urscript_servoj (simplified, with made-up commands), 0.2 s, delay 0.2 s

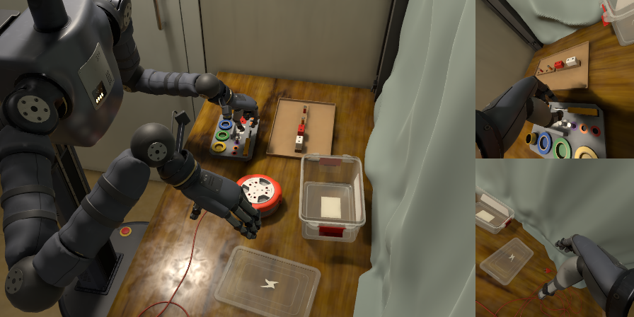R joints 49 61 -23 123 62 -98 40, 489 -312 383, 0 0 -100, 100 0 0, 96, tips 15 -12 123, 21 106 124, 4 106 125, -13 107 122, -28 104 102. L joints -11 21 -11 123 -13 -82 51, 422 289 76, 5 3 -100, -84 -54 -6, 11, tips 15 -28 124, 15 -65 126, 6 -43 73, -10 -40 65, -21 -39 59. Torso joints 746. Base. Camera 646 -854 1123, -16 68 -72, 98 19 -4
right: servoj([0.8587, 1.0720, -0.4005, 2.1456, 1.0786, -1.7078, 0.6950])
right: rq_move(0)
right: set_thumb([0.015, -0.012, 0.123])
right: set_index([0.021, 0.106, 0.124])
right: set_middle([0.004, 0.106, 0.125])
right: set_ring([-0.013, 0.107, 0.122])
right: set_little([-0.028, 0.104, 0.102])
left: servoj([-0.1837, 0.3720, -0.1868, 2.1545, -0.2185, -1.4332, 0.8929])
left: rq_move(226)
left: set_thumb([0.015, -0.028, 0.124])
left: set_index([0.015, -0.065, 0.126])
left: set_middle([0.006, -0.043, 0.073])
left: set_ring([-0.010, -0.040, 0.065])
left: set_little([-0.021, -0.039, 0.059])
set_torso([0.746])
set_base([0.000, 0.000, 0.0000])

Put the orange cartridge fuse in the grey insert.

right: servoj([0.8606, 1.0718, -0.4004, 2.1450, 1.0796, -1.7094, 0.6946])
left: servoj([0.0390, 0.4236, -0.1231, 1.9009, -0.0588, -1.3599, 0.7933])
left: set_index([0.015, -0.065, 0.125])
left: set_middle([0.006, -0.043, 0.074])
left: set_ring([-0.010, -0.040, 0.066])
left: set_little([-0.021, -0.039, 0.058])
set_base([0.000, 0.000, 0.0005])
